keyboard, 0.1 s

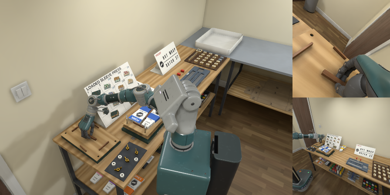R -351 1019 934, -1 100 0, -52 0 -85, 7, tips 16 36 123, 23 59 124, 6 59 124, -10 41 59, -21 40 53. Base. Camera 1062, 0 61 79, 100 0 0

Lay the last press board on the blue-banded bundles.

> r9 s2 q1 x7 thumb 0 2 -1 index 0 -1 0 middle -1 -1 -1 ring 0 1 -2
